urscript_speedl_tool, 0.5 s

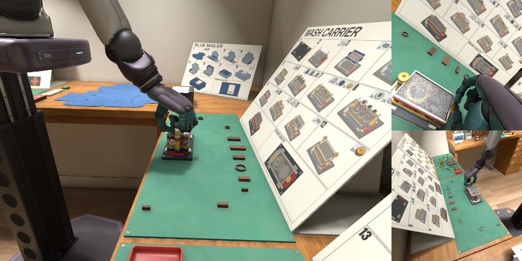R -41 236 521, 0 100 0, 100 0 -7, 2, tips 13 34 107, 22 59 108, 6 44 72, -10 40 64, -22 40 58. Base. Camera 1186, 1 39 92, 100 -3 0

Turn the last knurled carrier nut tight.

speedl(in_tool([0.000, 0.000, 0.000, 0.00, 0.00, 0.00]), a=5)
rq_move(238)
set_thumb([0.004, -0.015, 0.003])
set_index([-0.007, 0.019, 0.005])
set_middle([0.000, 0.000, 0.000])
set_ring([0.000, 0.000, 0.000])
set_little([0.000, 0.000, 0.000])
set_base([0.000, 0.000, 0.000])
